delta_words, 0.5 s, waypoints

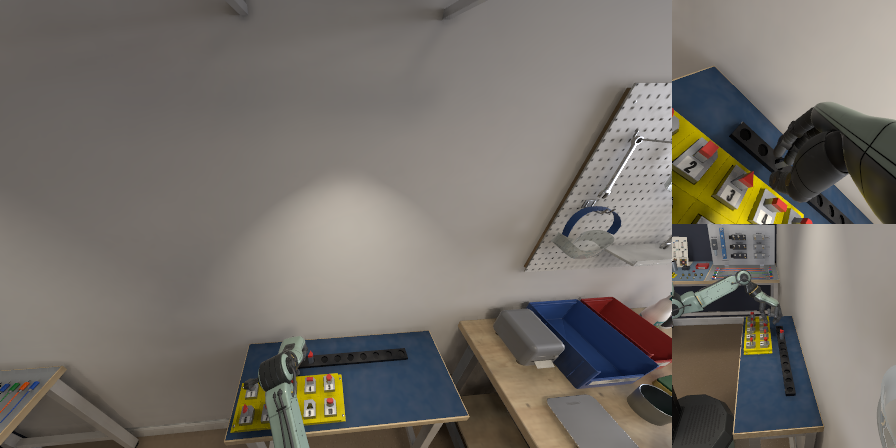R -140 842 417, 19 98 4, -10 -2 100, 21, tips 20 36 149, 31 76 150, 8 75 149, -13 50 74. Base. Head -5 31. Camera 921, 0 52 85, 100 0 0

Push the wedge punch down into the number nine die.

R right 31 down 1 away 55 tipaway 1 cw 1 tipright 19 open 1t500500500i500500500m500501501r500499506 B500500500
